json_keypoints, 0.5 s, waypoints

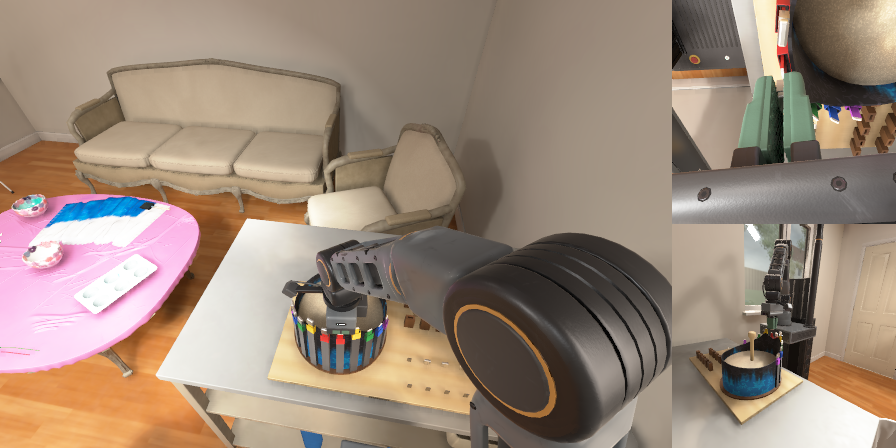R 359 226 997, 0 1 -100, 99 13 1, 5. Base. Camera 23 180 1573, 74 12 -66, 16 -99 0
{"arm": {"points": [358.3, 224.7, 1117.1, 346.3, 223.9, 997.1, 371.4, 227.2, 997.2]}, "base": [0.0, 0.0, 0.000]}

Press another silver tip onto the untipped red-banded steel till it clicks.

{"arm": {"points": [358.1, 223.7, 1098.1, 348.6, 223.2, 978.1, 368.8, 225.9, 978.2]}}
